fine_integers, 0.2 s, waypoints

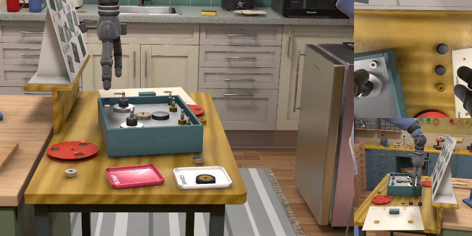R 854 -165 128, -1 0 -100, 18 -98 0, 132, tips 0 -78 177, 15 76 178, -15 76 178. Base. Camera 355 1443 512, 18 -94 -29, -98 -19 2
85442,-16498,12798,31268,2833,-179,13195,0,-7835,17666,1517,7634,17809,-1517,7587,17821,0,0,0

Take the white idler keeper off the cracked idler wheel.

85516,-16571,11338,31269,2758,-143,13232,0,-7789,17674,1517,7687,17814,-1517,7622,17814,6,3,3
